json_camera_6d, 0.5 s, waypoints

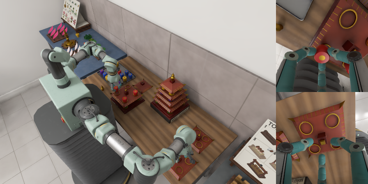R 245 368 1047, 5 68 73, -99 -5 12, 46, tips 0 -31 146, 27 15 146, -26 15 146. L -171 -33 1396, 5 67 74, 98 -18 9, 29, tips 0 23 146, 20 -12 146, -20 -11 146. Base. Camera 1118, -6 -68 -73
{"right": {"position": [0.245, 0.368, 1.047], "rotation": [-0.119, 0.733, -0.669, -0.991, -0.051, 0.121], "gripper": 0.046, "thumb": [0.000, -0.031, 0.146], "index": [0.027, 0.015, 0.146], "middle": [-0.026, 0.015, 0.146]}, "left": {"position": [-0.171, -0.033, 1.396], "rotation": [-0.192, -0.719, 0.668, 0.980, -0.177, 0.091], "gripper": 0.029, "thumb": [0.000, 0.023, 0.146], "index": [0.020, -0.012, 0.146], "middle": [-0.020, -0.011, 0.146]}, "base": [0.000, 0.000, 0.000]}

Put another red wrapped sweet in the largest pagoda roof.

{"right": {"position": [0.244, 0.368, 1.047], "rotation": [-0.119, 0.733, -0.669, -0.991, -0.051, 0.121], "gripper": 0.045, "thumb": [0.000, -0.031, 0.146], "index": [0.027, 0.015, 0.146], "middle": [-0.026, 0.014, 0.147]}, "left": {"position": [-0.166, -0.020, 1.389], "rotation": [-0.191, -0.716, 0.671, 0.980, -0.177, 0.090], "gripper": 0.015, "thumb": [0.000, 0.004, 0.137], "index": [-0.003, 0.002, 0.133], "middle": [0.002, 0.004, 0.133]}, "base": [0.000, 0.000, 0.000]}
